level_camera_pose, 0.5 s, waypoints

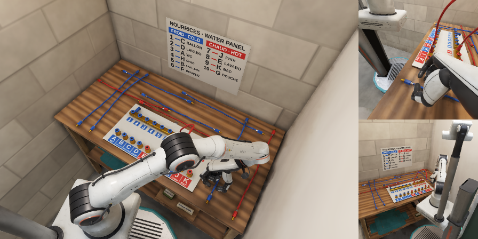R 159 1086 393, -15 88 -45, -88 9 47, 9, tips 24 45 154, 25 89 157, 9 61 105, -14 57 94, -30 56 84. Base. Camera 1124, 0 80 59, 100 0 0
R540771348485588455412509547009t500500500i500500500m500500500r500500500l500500500 B500500500

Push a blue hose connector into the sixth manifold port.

R536780341483587454414509549009
